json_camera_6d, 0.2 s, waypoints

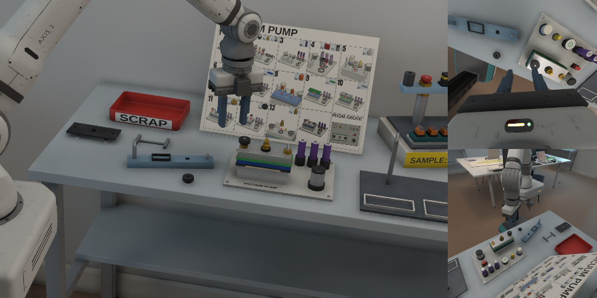R 19 -65 1665, -7 88 46, 92 -12 37, 40. Base. Camera 863, 7 -88 -46
{"arm": {"position": [0.019, -0.065, 1.665], "rotation": [-0.377, -0.455, 0.807, 0.923, -0.117, 0.366], "gripper": 0.040}, "base": [0.000, 0.000, 0.000]}

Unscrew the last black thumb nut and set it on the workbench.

{"arm": {"position": [0.036, -0.067, 1.669], "rotation": [0.083, -0.460, 0.884, 0.995, 0.092, -0.046], "gripper": 0.040}, "base": [0.000, 0.000, 0.000]}
